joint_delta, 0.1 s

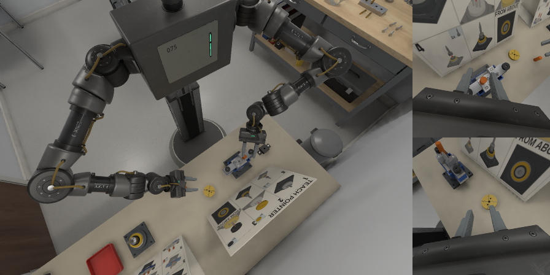R joints 73 56 -123 113 -6 -8 -119, 445 -214 948, 28 63 -72, 91 -41 0, 36. L joints 75 31 -113 122 -26 -52 -69, 468 68 996, 50 -42 -76, -64 -77 0, 38. Torso joints 903. Base. Camera 617 -207 1837, -36 17 -92, 52 86 -4

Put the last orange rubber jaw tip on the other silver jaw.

R425542520510547441492499 L533552511479515578462500 B500500500
